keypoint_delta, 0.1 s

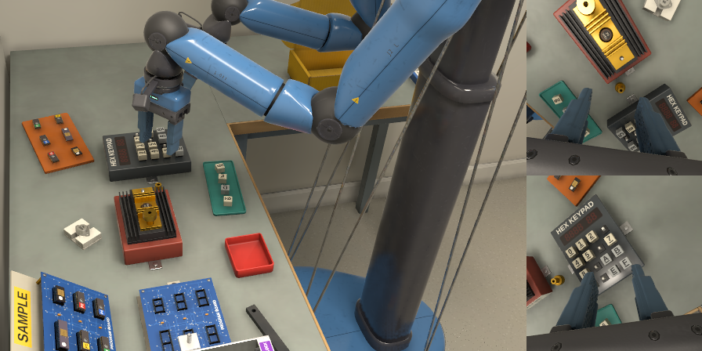R -124 745 1216, -43 90 -9, 12 16 98, 42. L -144 719 996, -8 100 -1, -88 -6 48, 53. Base. Camera 895, 5 62 78, 100 -8 0

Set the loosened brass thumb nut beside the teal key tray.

R501501500500500501499499501 L491546525511503499507500512 B500500500
